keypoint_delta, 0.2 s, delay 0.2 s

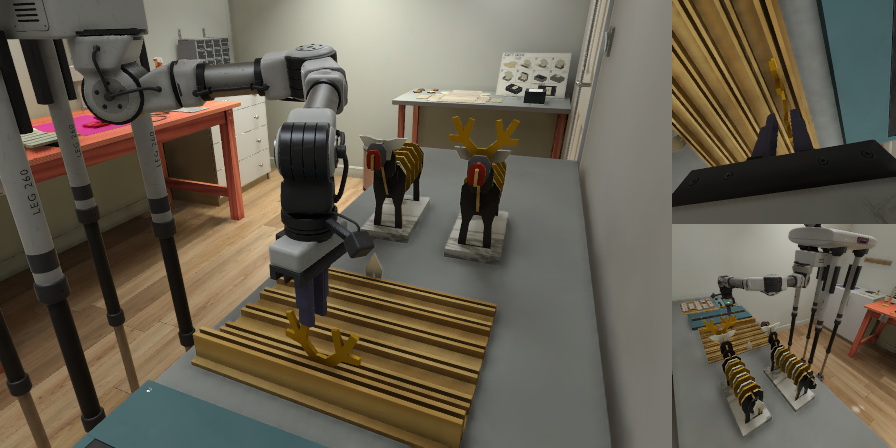R -38 362 512, -1 100 0, -53 0 -85, 19. Base. Camera 493, -1 41 91, 100 2 0

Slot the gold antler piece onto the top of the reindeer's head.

R500545500501500500501500500 B500500500
